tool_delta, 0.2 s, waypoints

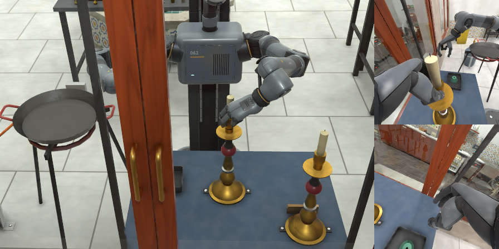R -163 1049 1239, 25 97 -4, -11 -1 -99, 40, tips 17 18 124, 26 75 125, 6 75 125, -13 41 67. L 120 959 1256, -24 88 41, 87 0 49, 28, tips 17 -25 123, 25 -68 124, 6 -69 124, -13 -42 57. Base. Camera 1314, -2 61 79, 100 3 0

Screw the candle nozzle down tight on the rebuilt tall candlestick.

R499500500500500500500t500499500i500501500m500501500r500500499 L502498499494500511485t503467487i499515495m500515494r500500500 B500500500
